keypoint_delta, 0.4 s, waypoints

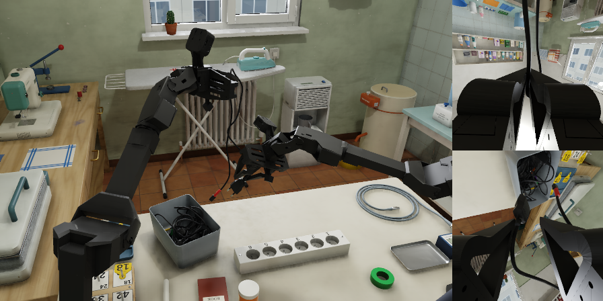R 45 538 833, -64 71 29, -74 -47 -48, 33. L 22 276 841, 67 13 73, -73 1 68, 0. Camera 789, 0 48 87, 100 -1 0

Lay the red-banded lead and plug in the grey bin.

R499506500515509504495498492 L500499500500499502500501502
